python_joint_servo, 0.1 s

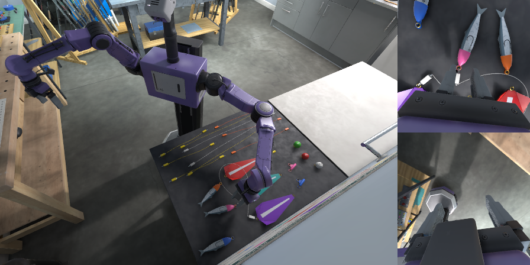R joints 150 -2 -42 81 49 -93 -14, 489 -467 273, 0 0 -100, 0 -100 0, 94. L joints 65 78 114 74 75 88 -77, 540 533 45, 26 -24 -94, -69 -72 0, 34. Torso joints 687. Base. Camera 844 452 934, -55 -21 -81, -36 93 1
right.servo_j([2.624, -0.042, -0.731, 1.418, 0.861, -1.626, -0.244])
right.gripper.move(0.094)
left.servo_j([1.136, 1.355, 1.983, 1.287, 1.306, 1.543, -1.343])
left.gripper.move(0.034)
torso.move(0.687)
base.move(0.000, 0.000, 0.000)

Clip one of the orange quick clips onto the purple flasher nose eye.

right.servo_j([2.623, -0.043, -0.730, 1.418, 0.861, -1.626, -0.244])
left.servo_j([1.135, 1.462, 1.980, 1.582, 1.330, 1.492, -1.149])
